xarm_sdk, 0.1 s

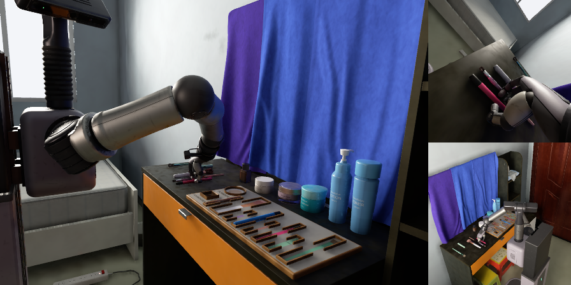R 446 -7 751, 0 1 -100, 7 100 1, 10, tips 15 24 91, 15 55 91, 5 37 62, -8 34 55. Base. Camera 6 -849 1061, 51 84 -18, 86 -51 3
arm.set_servo_cartesian([446.4, -6.5, 750.6, 179.5, 0.2, 176.0])
arm.set_gripper_position(104)
arm.move_thumb(14.8, 23.6, 90.7)
arm.move_index(14.6, 55.2, 91.3)
arm.move_middle(5.5, 36.9, 62.4)
arm.move_ring(-8.5, 33.6, 55.1)
base.move(0.0, 0.0, 0.0)

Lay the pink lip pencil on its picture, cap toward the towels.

arm.set_servo_cartesian([446.1, -7.2, 747.0, 179.8, 0.0, 176.1])
arm.set_gripper_position(91)
arm.move_thumb(14.9, 25.9, 90.8)
arm.move_index(15.1, 53.4, 92.1)
arm.move_middle(5.5, 36.9, 61.9)
arm.move_ring(-8.5, 33.6, 54.5)
